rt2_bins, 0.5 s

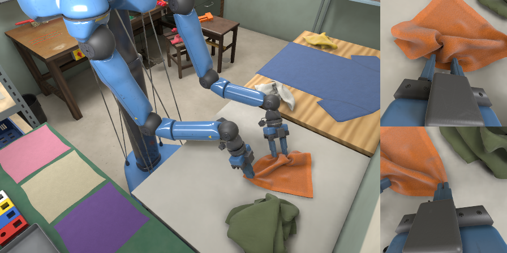R 614 -49 190, 51 4 -86, 7 -100 0, 4. L 660 138 170, 52 -39 -76, -60 -80 0, 40. Base. Camera 780 -615 1047, -44 53 -72, 79 61 -3

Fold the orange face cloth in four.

0 128 128 128 128 128 128 255 128 128 127 128 128 128 184 128 128 128
